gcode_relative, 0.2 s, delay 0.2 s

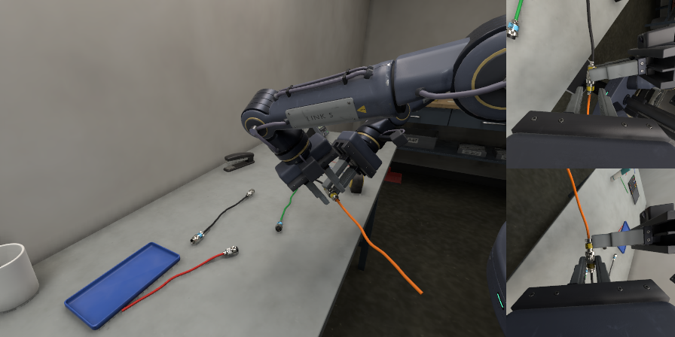R 518 80 995, 33 66 -67, 54 45 71, 17. L 508 121 1004, -48 -42 -77, -60 -49 64, 30. Camera 380 627 1275, 49 -78 -40, -85 -53 -2

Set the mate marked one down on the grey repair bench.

T1 G91 G1 X-1.5 Y5.8 Z-13.6 A-3.2 B9.9 C-7.1 S7.2
T2 G91 G1 X25.7 Y20.4 Z-7.2 A2.1 B-7.5 C-5.6 S36.5
